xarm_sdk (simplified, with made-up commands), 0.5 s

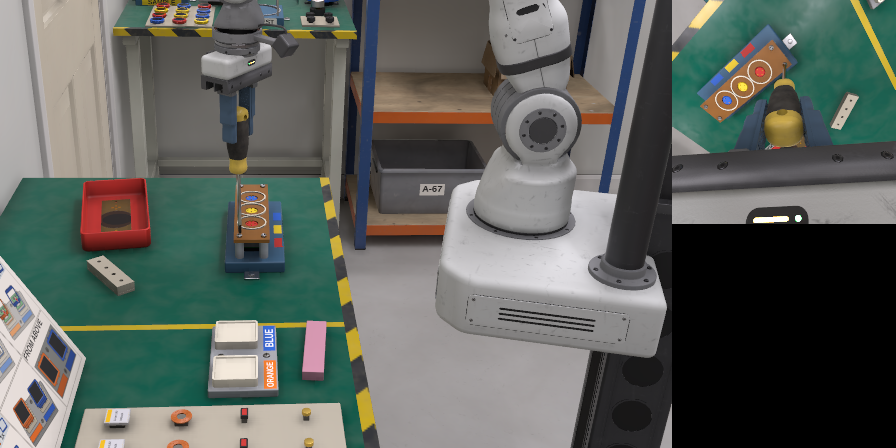R 486 78 231, 1 0 -100, 32 95 0, 31. Base. Camera 135 1241 691, 15 -88 -45, -98 -19 4
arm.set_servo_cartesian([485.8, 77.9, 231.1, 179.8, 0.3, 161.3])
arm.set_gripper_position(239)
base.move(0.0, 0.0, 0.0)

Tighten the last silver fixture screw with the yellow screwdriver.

arm.set_servo_cartesian([486.8, 82.2, 231.4, 180.3, 0.4, 227.3])
arm.set_gripper_position(4)
